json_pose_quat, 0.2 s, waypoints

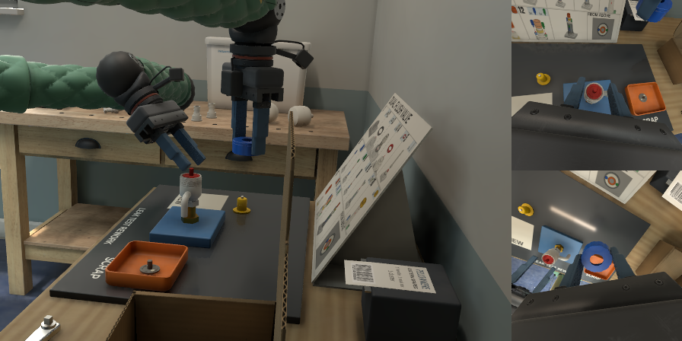R 723 -185 212, 0 0 -100, 47 -88 0, 50. L 628 -60 149, 65 -35 -67, -48 -88 0, 42. Base. Camera 669 -1022 396, 8 96 -26, 100 -7 5
{"right": {"position": [0.723, -0.185, 0.212], "rotation": [0.002, -0.971, -0.240, -0.002], "gripper": 0.050}, "left": {"position": [0.628, -0.060, 0.149], "rotation": [0.101, 0.885, -0.224, 0.395], "gripper": 0.042}, "base": [0.000, 0.000, 0.000]}

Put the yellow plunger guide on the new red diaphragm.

{"right": {"position": [0.723, -0.186, 0.212], "gripper": 0.040}, "left": {"position": [0.641, -0.044, 0.169], "rotation": [0.094, 0.888, -0.211, 0.398], "gripper": 0.045}}
